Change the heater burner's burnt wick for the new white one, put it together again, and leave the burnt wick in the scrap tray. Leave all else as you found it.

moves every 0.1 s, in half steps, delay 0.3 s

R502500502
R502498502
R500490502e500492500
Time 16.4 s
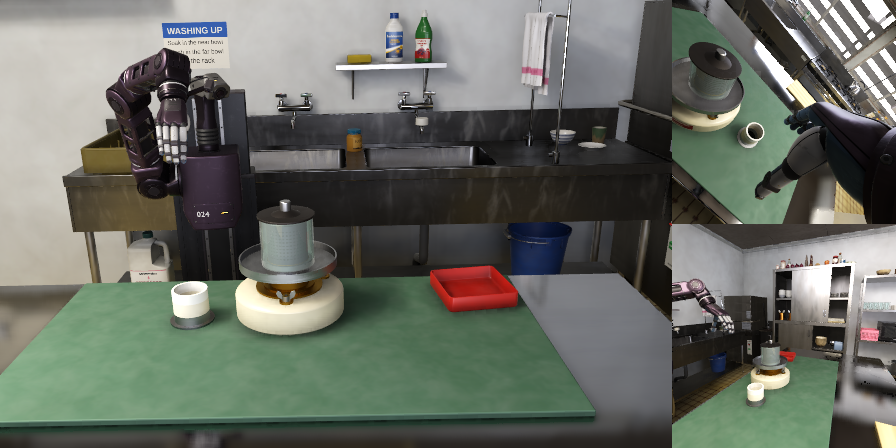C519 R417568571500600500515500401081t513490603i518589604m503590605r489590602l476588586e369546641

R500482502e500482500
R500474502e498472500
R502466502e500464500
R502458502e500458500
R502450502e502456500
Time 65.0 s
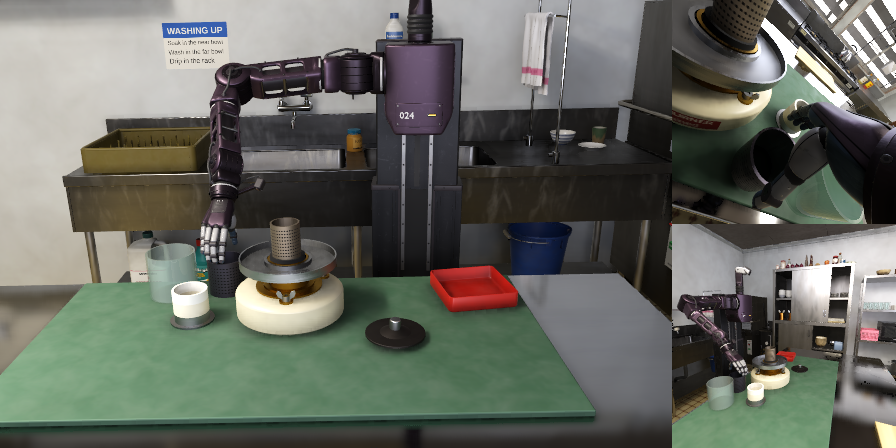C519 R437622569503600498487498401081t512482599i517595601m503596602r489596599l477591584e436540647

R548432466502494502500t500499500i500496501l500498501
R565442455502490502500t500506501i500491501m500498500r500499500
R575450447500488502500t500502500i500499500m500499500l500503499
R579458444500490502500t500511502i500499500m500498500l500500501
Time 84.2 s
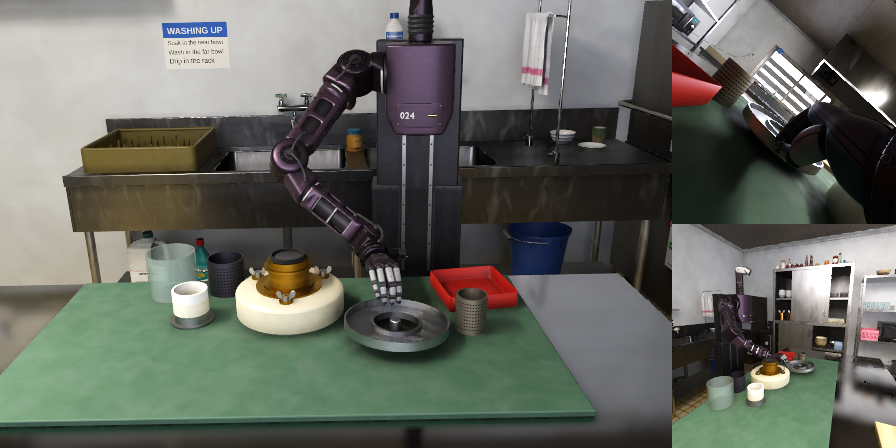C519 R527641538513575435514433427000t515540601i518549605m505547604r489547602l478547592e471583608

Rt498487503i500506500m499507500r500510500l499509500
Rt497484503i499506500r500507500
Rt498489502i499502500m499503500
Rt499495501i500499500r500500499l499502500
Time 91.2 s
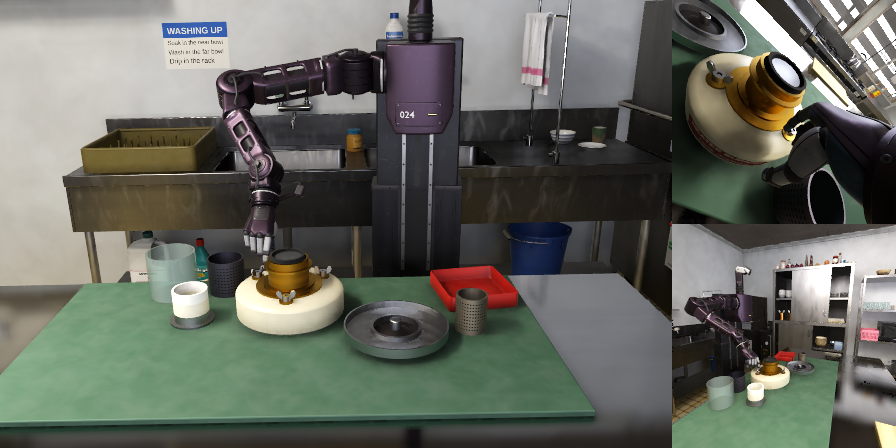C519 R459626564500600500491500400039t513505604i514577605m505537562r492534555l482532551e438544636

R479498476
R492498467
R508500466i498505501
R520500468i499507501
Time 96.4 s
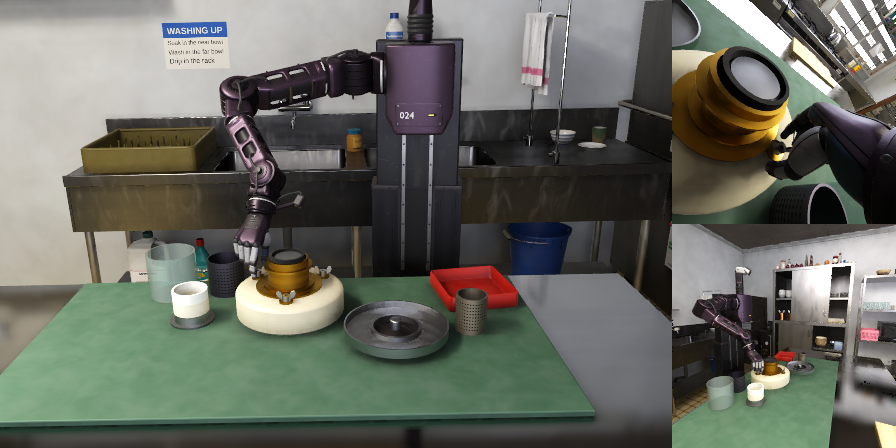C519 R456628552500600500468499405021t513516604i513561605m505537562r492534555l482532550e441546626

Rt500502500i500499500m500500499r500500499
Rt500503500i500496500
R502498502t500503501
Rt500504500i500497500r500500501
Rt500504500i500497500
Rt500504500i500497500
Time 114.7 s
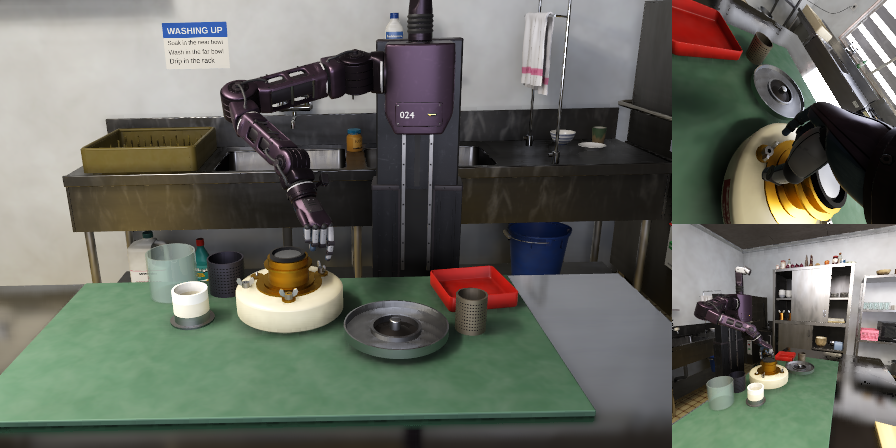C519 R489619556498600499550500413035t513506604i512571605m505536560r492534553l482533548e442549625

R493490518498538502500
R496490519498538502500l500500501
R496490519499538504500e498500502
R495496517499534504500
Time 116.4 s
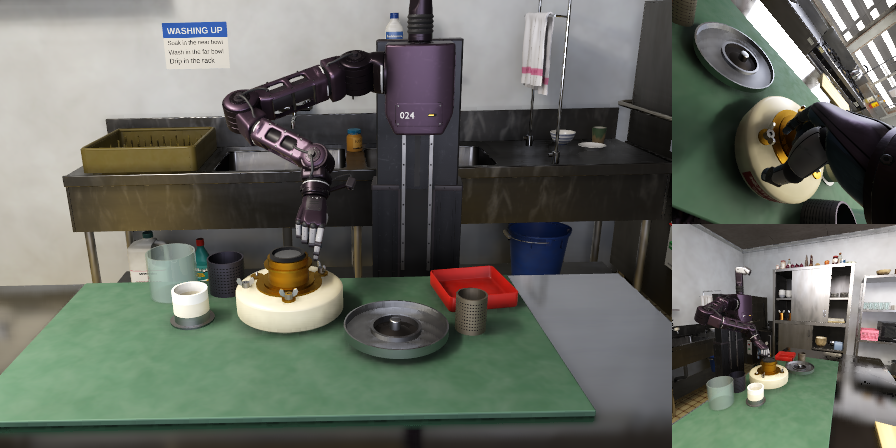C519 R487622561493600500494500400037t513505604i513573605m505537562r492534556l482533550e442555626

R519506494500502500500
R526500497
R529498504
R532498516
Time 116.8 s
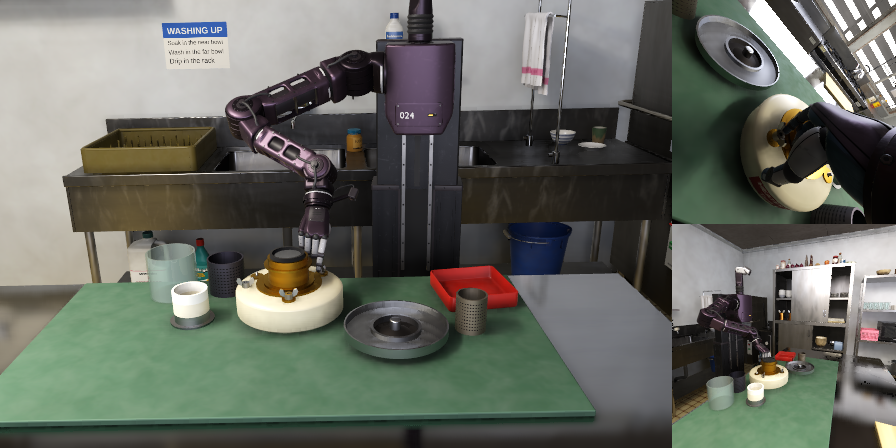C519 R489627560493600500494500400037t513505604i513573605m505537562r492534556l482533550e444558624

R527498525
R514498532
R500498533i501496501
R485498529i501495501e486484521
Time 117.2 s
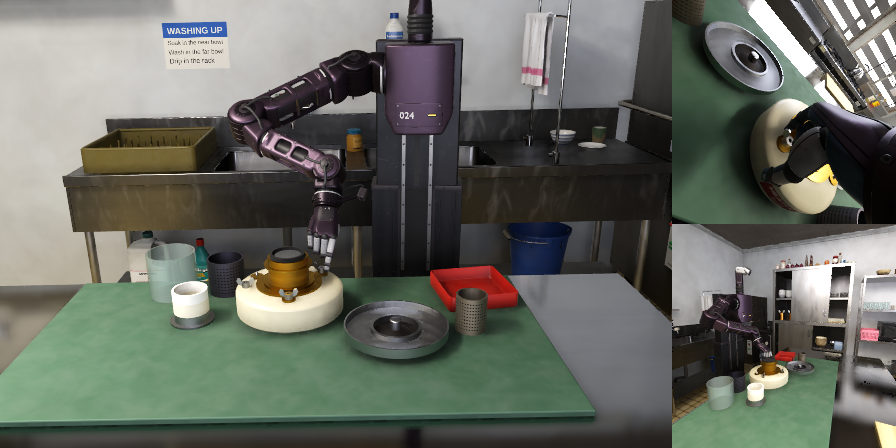C519 R494627561493600500493500400039t513505604i512576605m505537562r492534556l482533550e446560622

R474498523i501494501
R467500510i500493500
R465500501i499494500
R469500488
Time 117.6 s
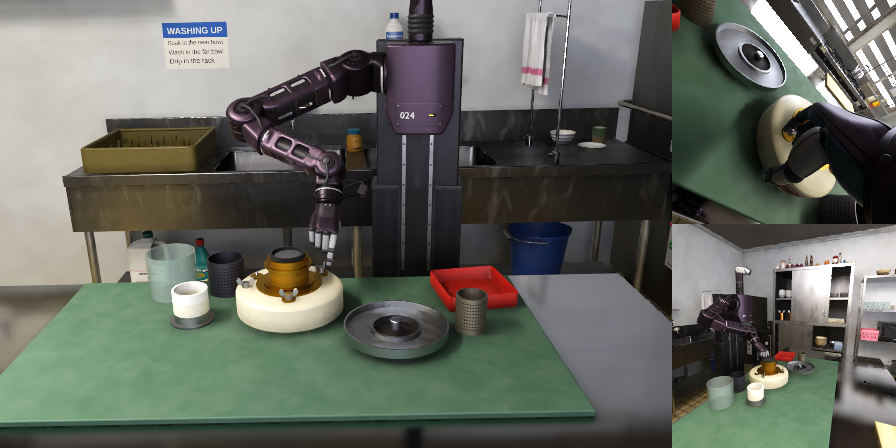C519 R493627566493600500494500400039t513505604i514576605m505537562r492534556l482533550e445560625

R477498476i498499500
R490500469i498501500
R503500465i498503500
R518500468i498505500
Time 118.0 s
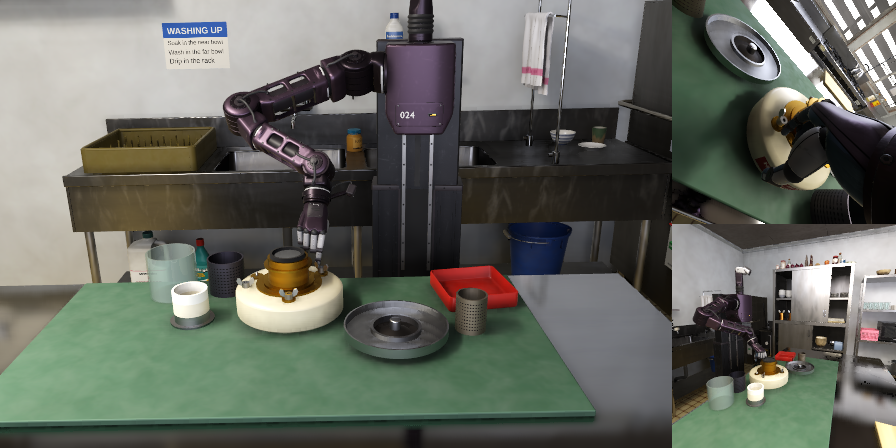C519 R487627566493600500494500400035t513505604i514569606m505537562r492534556l482533550e442557629

R528500474i499507500
R536500485i499509499
R544502496i501510499
R541500510
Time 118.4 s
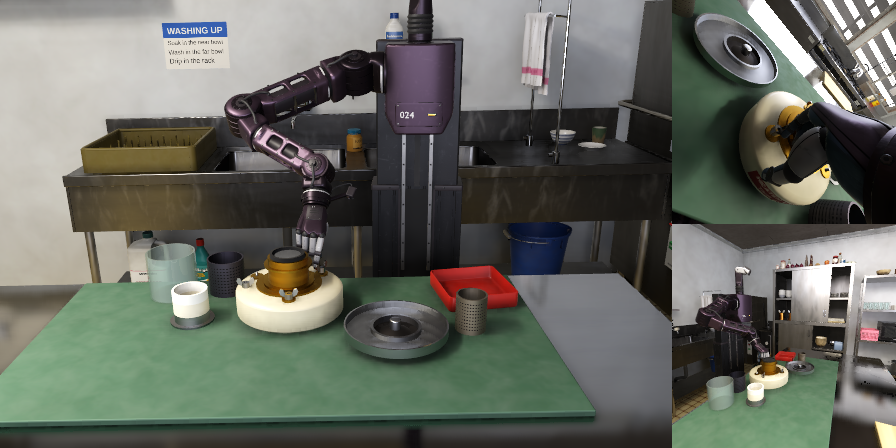C519 R487626561493600500493500400033t513505604i511566606m505537562r492534556l482533550e444557625

R529498523i503502500
R512498532i503499501
R499498535i502496501
R485500529i501494501
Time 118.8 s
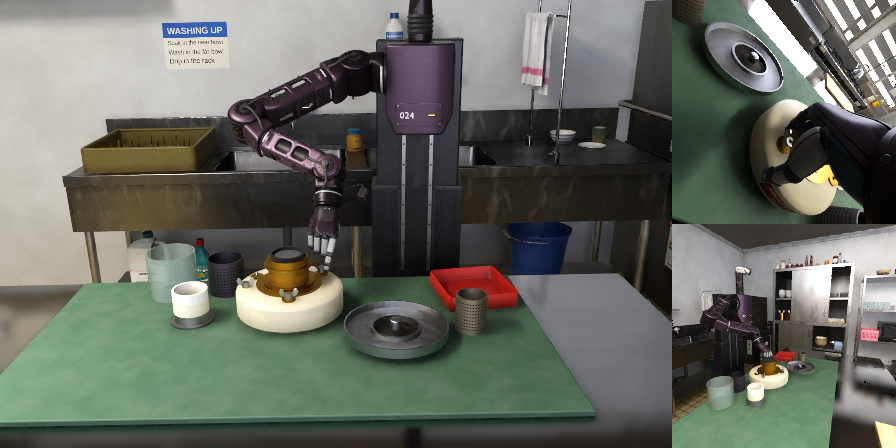C519 R494627560493600500493500400040t513505604i511578604m505537562r492534556l482533550e446560621

R476498521i500495500
R469498510i499497500
R467500498
R473500485e493484505
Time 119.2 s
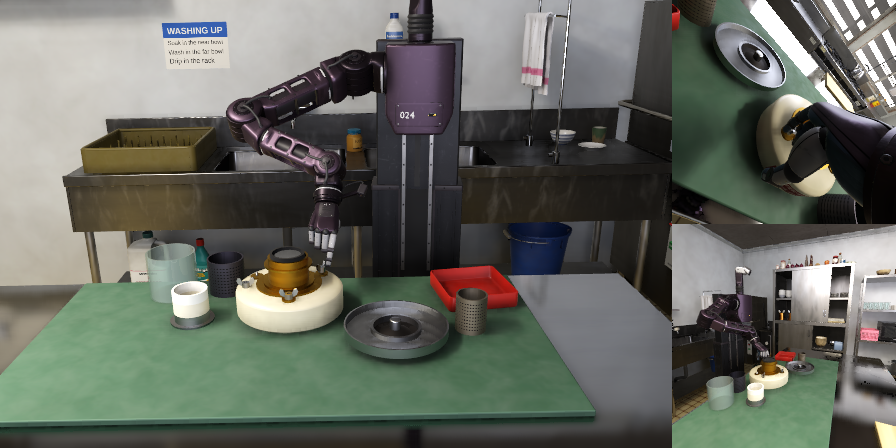C519 R493627567493600500494500400038t513505604i514575605m505537562r492534556l482533550e444560625

R481498475
R494498471
R506498468
R519498474
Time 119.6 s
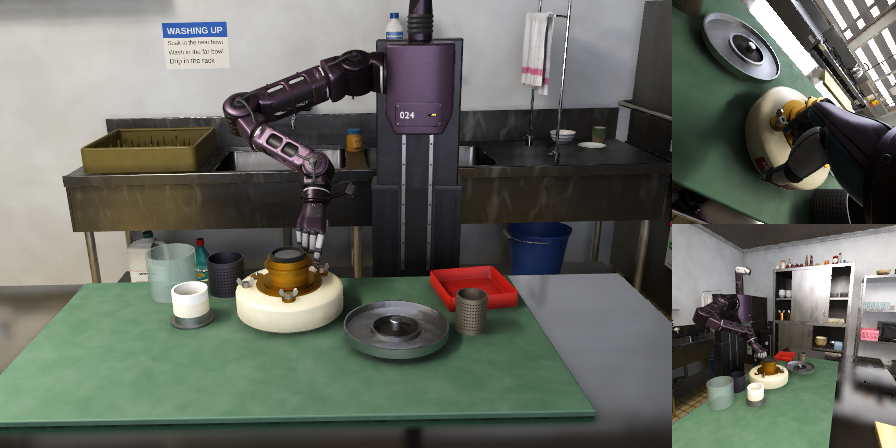C519 R486626565493600500494500400037t513505604i513573605m505537562r492534556l482533550e442557629

R529500480
R535500491
R537498503
R532498516
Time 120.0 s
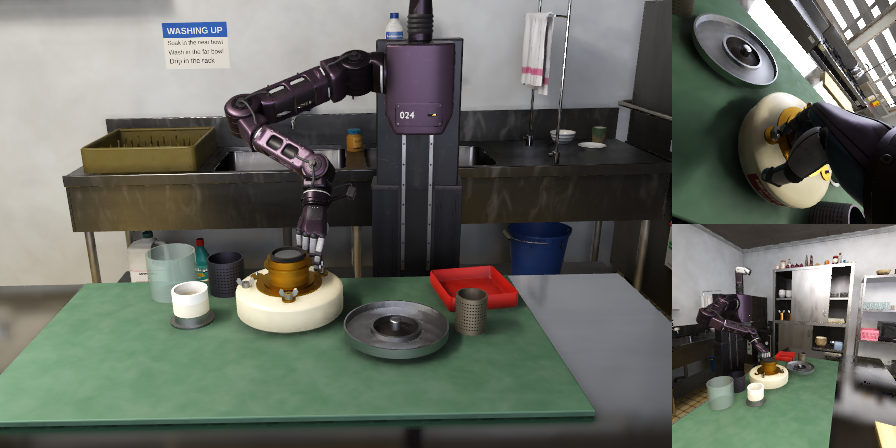C519 R488626560493600500494500400037t513505604i512573605m505537562r492534556l482533550e444557625

R523500524
R510500531
R496498531
R485498529
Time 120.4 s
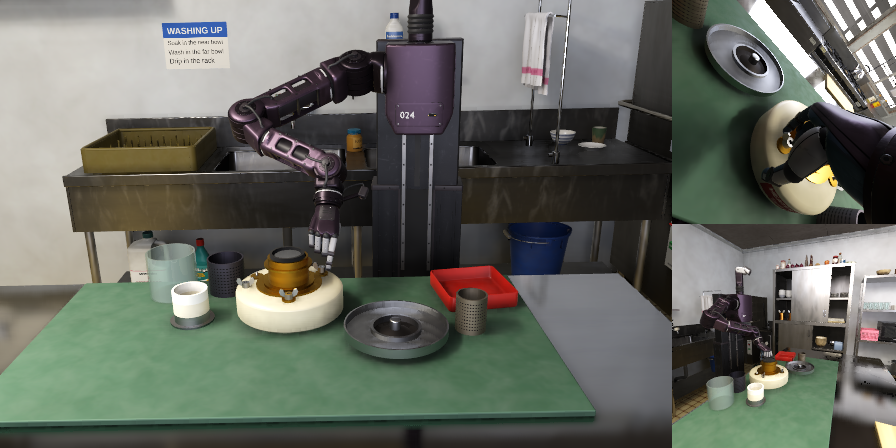C519 R494626561493600500494500400037t513505604i512573605m505537562r492534556l482533550e446560621

R476500521
R469500510
R467500498
R471498487
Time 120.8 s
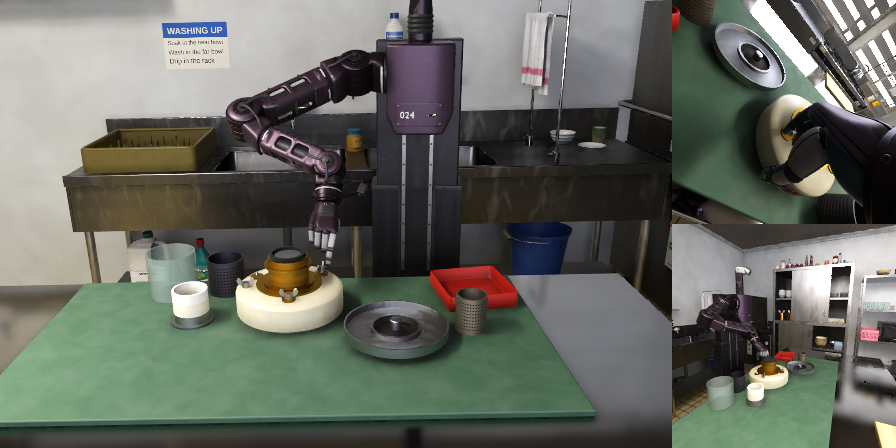C519 R493626567493600500494500400037t513505604i512573605m505537562r492534556l482533550e444560625

R481498477e499488494
R494498471
R506500468
R521500471
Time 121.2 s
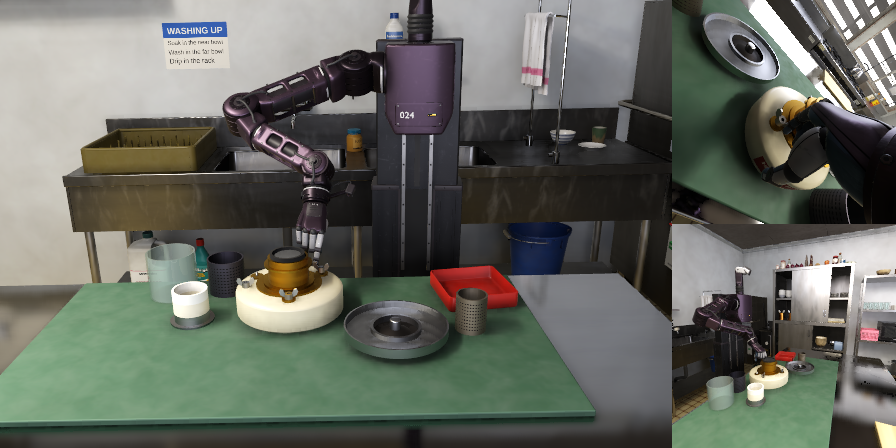C519 R486626566493600500494500400037t513505604i512573605m505537562r492534556l482533550e442557629

R531498480
R535498491
R535498503
R530498517
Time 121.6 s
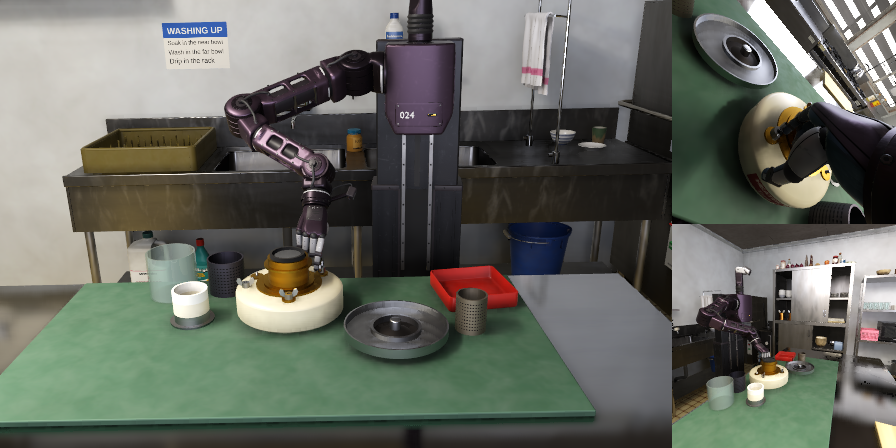C519 R488626560493600500494500400037t513505604i512573605m505537562r492534556l482533550e444557625

R521500526
R508500531
R497498529500498500500
R495500515500492500500
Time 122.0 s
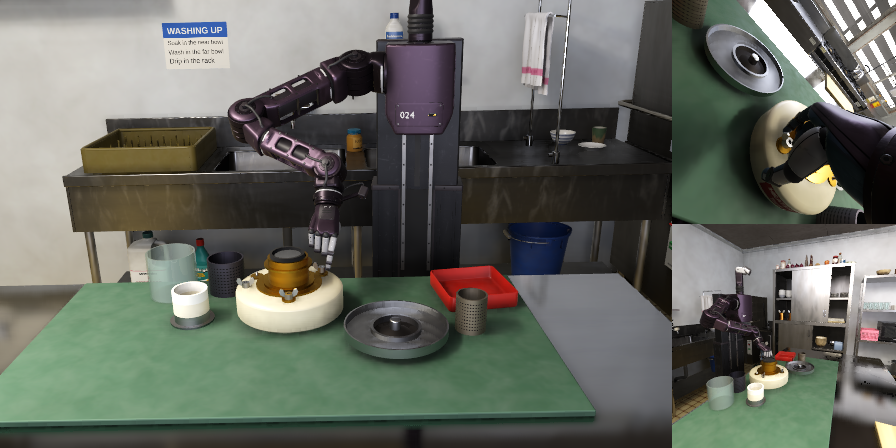C519 R494626561493600500494500400037t513505604i512573605m505537562r492534556l482533550e446559621

R496500501500484500500
R496502491500476500500
R498502488502468498500
R495502487502464498500
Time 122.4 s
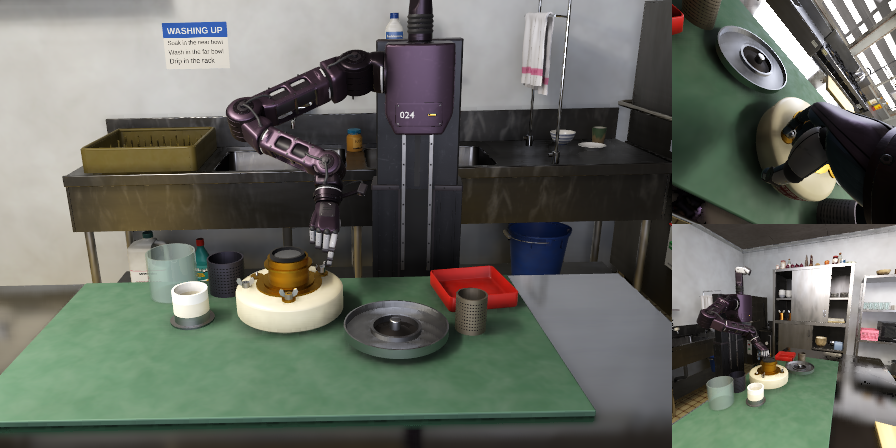C519 R494626565493600500497500400037t513505604i512573605m505537562r492534556l482533550e445559625

R495500485502462498500e494476499
R495502485502462498500e495474495
R497502484501464496500
R497502486501464496500
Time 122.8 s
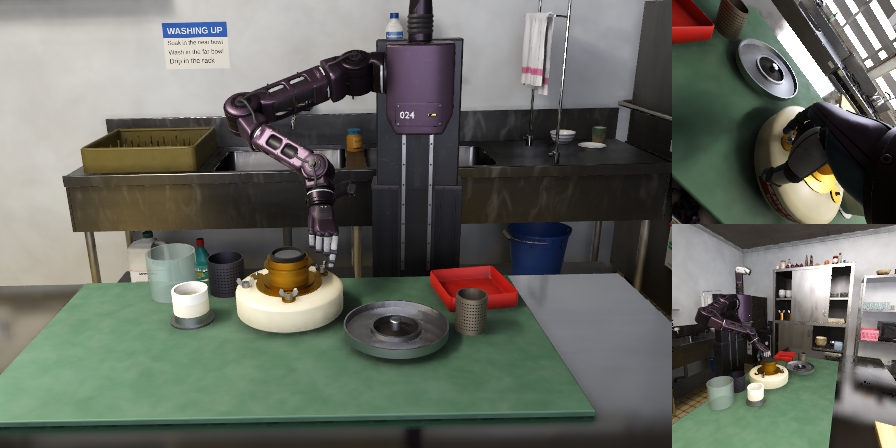C519 R493627563494600499521501402037t513505604i512573605m505537562r492534556l482533550e443556626

R497500486502464498500
R495500487502462498500
R495500487502462498500t500505500i500494500
R495502485500464498500t500511500i500488500
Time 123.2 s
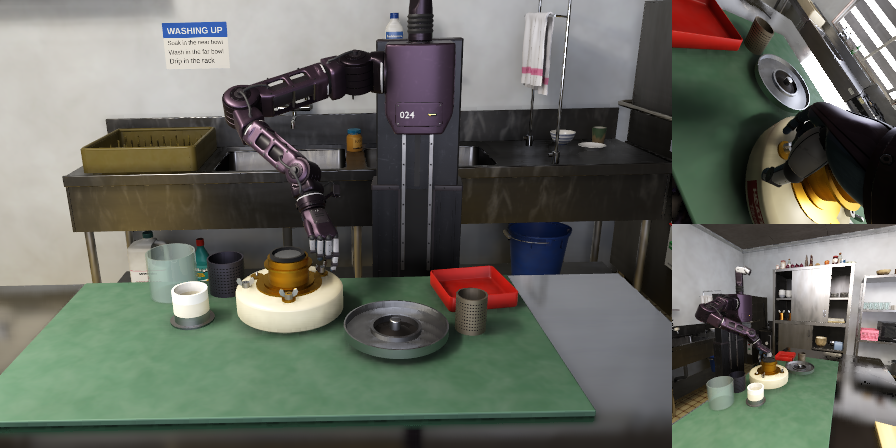C519 R492627559497600500546501411037t513505604i512573605m505537562r492534556l482533550e443552624

R495502485500466498500t500511500i500488500e510490478
R497500486500472498500t500510500i500495500e508504486
R501498494502478498500t500502500i500495500
R504498497t500502500
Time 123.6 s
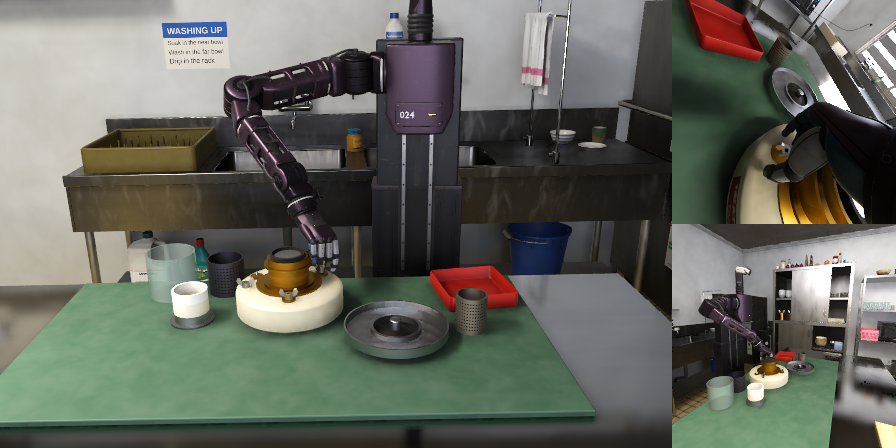C519 R490628556499600499567500426027t513512605i512565605m505537562r492534556l482533550e444546618

R502498502500496500500t500499500i500498500
Rt500506499i500494499m500500499r500500499l500500499
R502500502t500503500i500499500m501500500r499500500l501500500
Rt500504499i500495499r500500499
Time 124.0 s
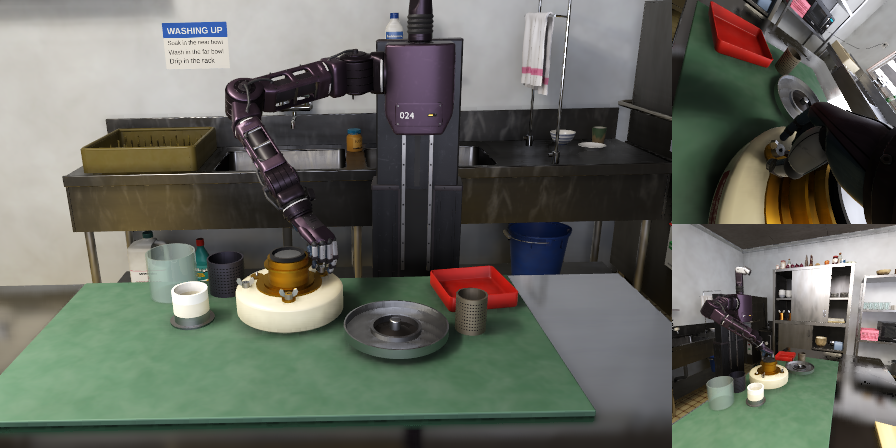C519 R490628554500600500576500435019t513517605i513560605m505537562r492534556l482533550e445547616

Rt500503500i500496500m500500501r500500501l500500501
Rt500504500
Ri500497501
Rt499503500i500496500
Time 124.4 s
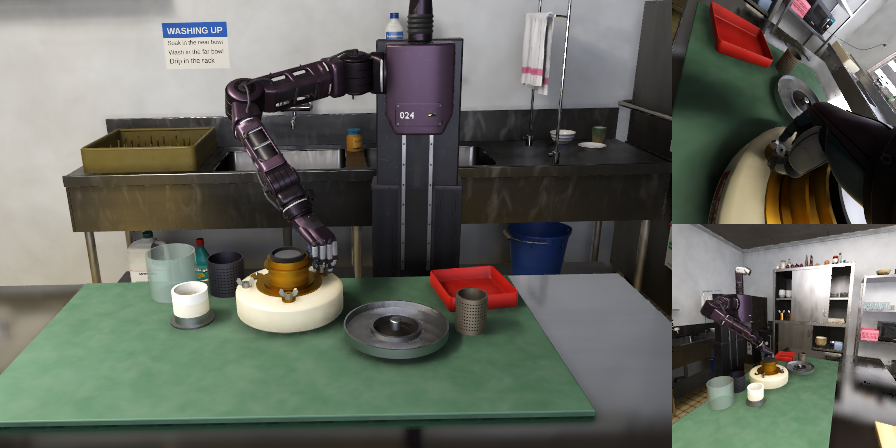C519 R490628554500600500576500435013t513521604i513556605m506537562r492534555l482532550e445547616

Rt500503500i501496500r500500499
Rt500504500i501494500
Rt500500501i500498500
Rt500504499i500496498m500500499l501500499
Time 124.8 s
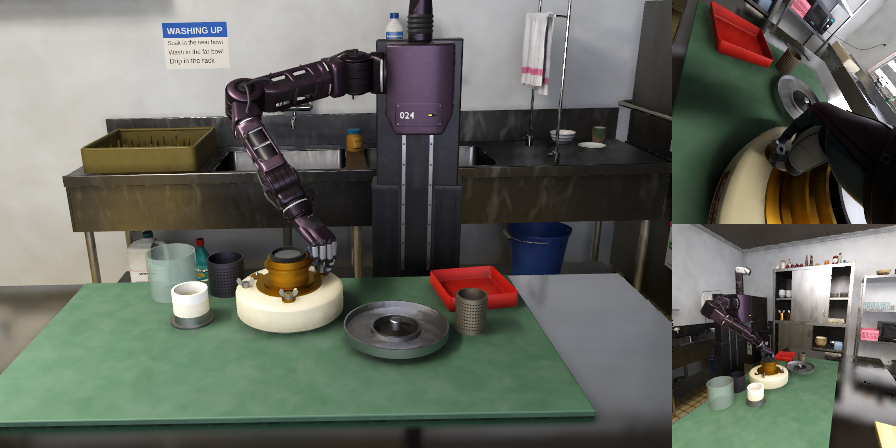C519 R490628554500600500576500435007t513525604i513552605m505537562r492534556l482533550e445547616

Rt501506498i501494497m500500497r500500498l501500498
Rt501509498i501493498
Ri501493499m500500497r500500497l501500498
Rt500508498i501492498m500500497l500500498
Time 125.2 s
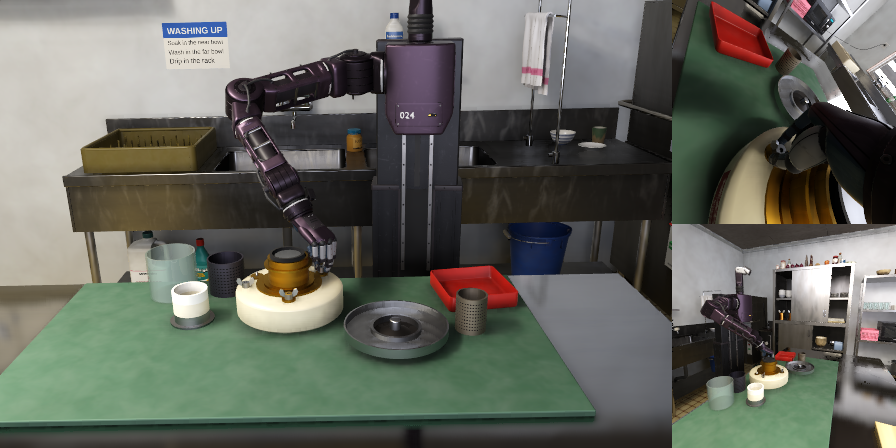C519 R490628554500600500576500435005t513525605i513550605m505537562r492534555l482532550e445547617

Rr500500498
Rm500500497r500500498l500500498
Rt500509497r500500498
Ri501492497m500500498r500500498l501501498
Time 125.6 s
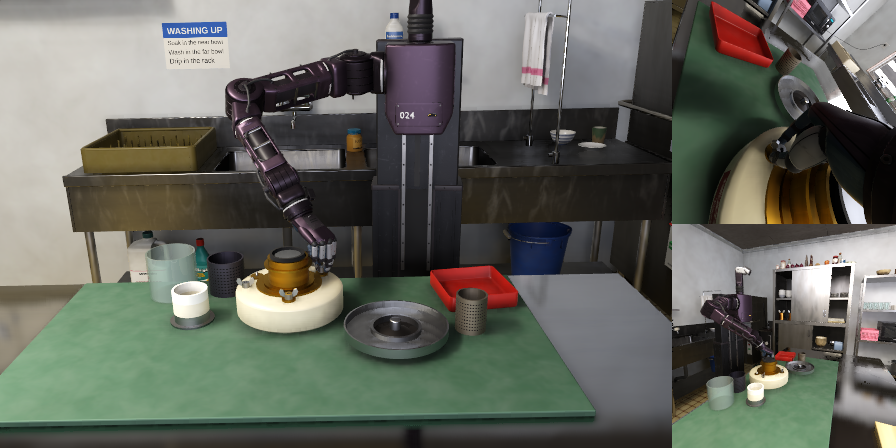C519 R490628555500600500576500435004t513527605i513549606m505537558r492534552l483533547e445547617

Rm500500498r500501498
R502498502i501491497m500500498l500501498
R502492502m500500498r500501498
R502484500t501510497m500501498
R504476497l500501499
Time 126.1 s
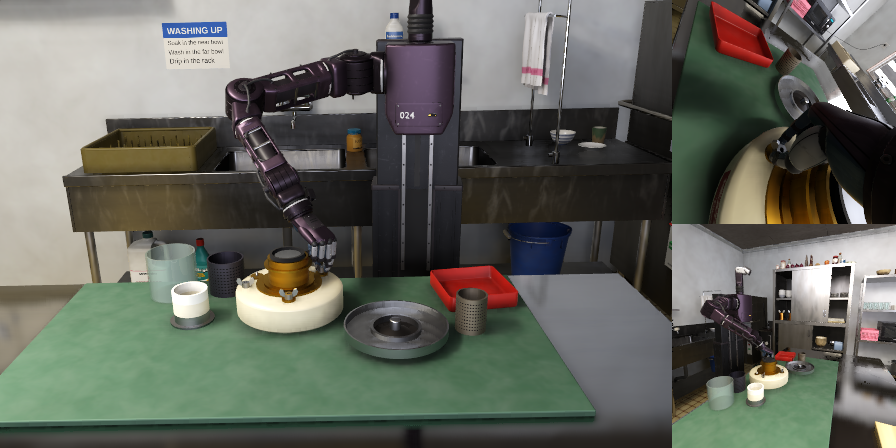C519 R490628555500600500576500435004t513527604i513549605m505537555r492534549l483533545e445547617

R509474492r499501499
R514484479i502490496
R522496467t501510497
R525502461i502489496r500501499
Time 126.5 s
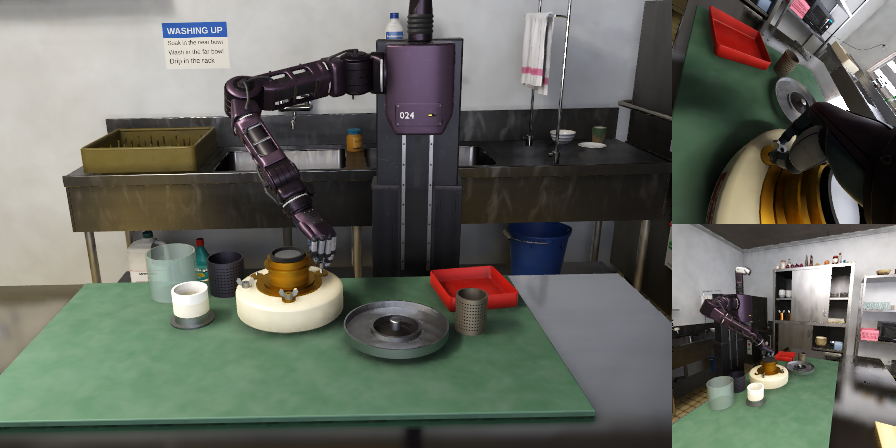C519 R490624554500600500576500435004t513527604i513549605m505538553r492535548l482534543e445546617

R523506461t501511497
R517512472
R511520484
R507524493
